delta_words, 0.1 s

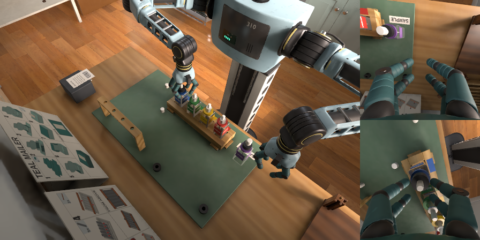R 17 715 641, 0 100 0, 91 0 41, 39, tips 19 -28 131, 19 27 131, -19 27 131, -19 -27 131. L 275 633 267, 0 100 0, 76 0 -65, 24, tips 18 20 131, 19 -20 131, -19 -20 131, -19 20 131. Base. Camera 1659, 0 83 56, 100 -1 0

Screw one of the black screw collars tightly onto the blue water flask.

R right 2 up 1 away 1 ccw 8 close 6t500505500i500495500m500495500r500505500 L right 0i500500500m500501500 B500500500
